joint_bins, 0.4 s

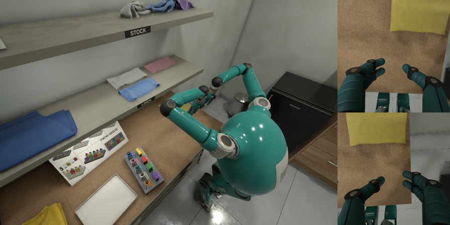R joints 127 70 -81 129 -80 84 -5, 414 -131 156, 17 0 -99, 3 -100 1, 38, tips 0 -28 146, 12 27 147, -12 27 147. L joints 129 51 -80 120 -81 86 9, 410 33 156, 17 2 -99, 3 -100 -1, 37, tips 0 28 146, 12 -27 147, -12 -27 147. Torso joints 393. Base. Camera -33 740 949, 50 -51 -70, -68 -73 5

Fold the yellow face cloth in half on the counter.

95 118 115 106 109 113 109 77 128 128 128 128 128 128 128 128 128 99 113 115 102 113 114 108 75 128 128 128 128 128 128 128 128 128 128 128 128 128
